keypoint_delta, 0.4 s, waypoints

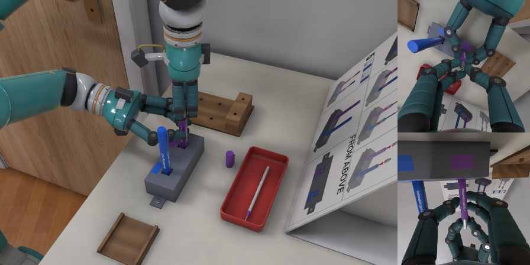R -52 557 543, 93 25 -27, 28 0 96, 8, tips 0 -13 145, 12 11 146, -12 11 146. L -39 506 544, -3 100 -2, -6 2 100, 0, tips 0 8 145, 12 -12 147, -12 -2 144. Camera 638, -2 72 69, 100 3 0

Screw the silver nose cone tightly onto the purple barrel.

R504500499501500508497500494t500517493i500490496m500487495 L500500496516501495487500505t500491496i500510496m500503499
